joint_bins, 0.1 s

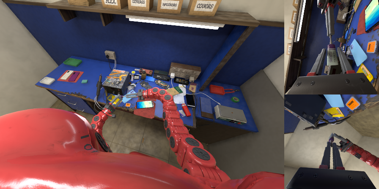R joints -5 16 -7 10 65 -29 -117, 554 259 168, -19 94 -27, -85 -30 -43, 6. L joints 55 -1 4 23 104 -24 13, 535 324 150, 95 -31 8, -2 -30 -95, 39. Torso joints 707. Camera 154 22 805, 57 16 -81, 28 -96 0

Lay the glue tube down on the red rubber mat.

128 128 128 128 128 128 128 0 128 128 128 128 128 128 128 116 128
